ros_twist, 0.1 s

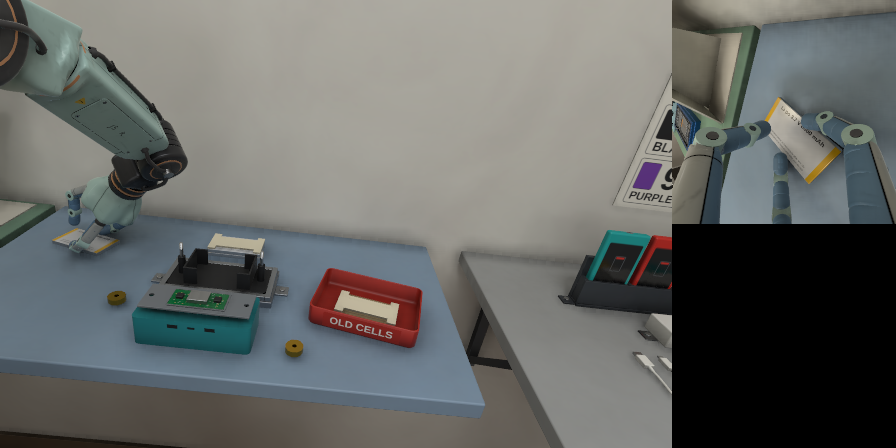R 631 59 876, 19 64 -74, -23 -71 -67, 45, tips 0 -25 144, 31 12 146, -30 12 146. Camera -53 -348 1275, 90 -7 -44, -2 -99 12

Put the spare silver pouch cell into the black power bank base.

twist: {linear: {x: 0.000, y: -0.001, z: 0.019}, angular: {x: -0.08, y: 0.04, z: 0.00}}
gripper: {position: 0.030}
thumb: {thumb_x: 0.000, thumb_y: 0.000, thumb_z: 0.000}
index: {index_x: 0.000, index_y: 0.000, index_z: 0.000}
middle: {middle_x: 0.000, middle_y: 0.000, middle_z: 0.000}
